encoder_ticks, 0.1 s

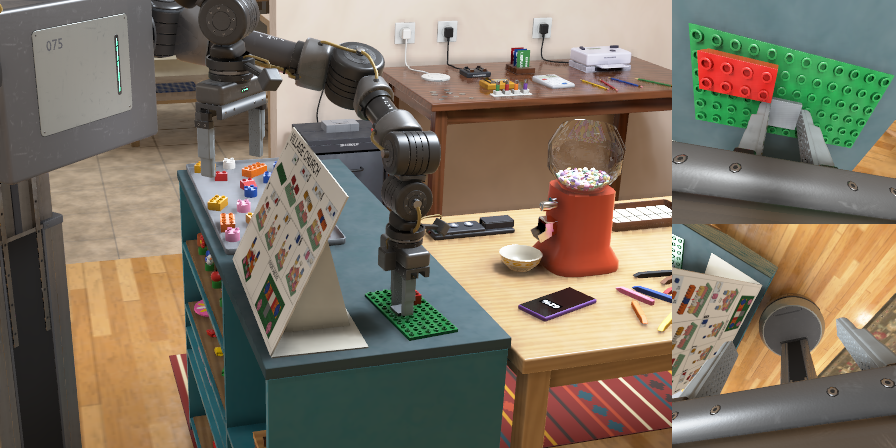R joints 141 -1 -131 108 -36 38 -161, 454 -39 363, 0 0 -100, 0 -100 0, 110. L joints 77 29 -103 68 -68 -3 3, 583 291 23, 0 0 -100, 80 -61 0, 31. Torso joints 775. Base. Camera 1294 -1184 803, -47 81 -36, 86 51 2
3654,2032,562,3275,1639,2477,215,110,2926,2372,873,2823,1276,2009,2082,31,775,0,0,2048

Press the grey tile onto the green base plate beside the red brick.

3653,2030,561,3269,1638,2481,212,110,2920,2372,872,2818,1284,2009,2078,0,774,0,0,2048
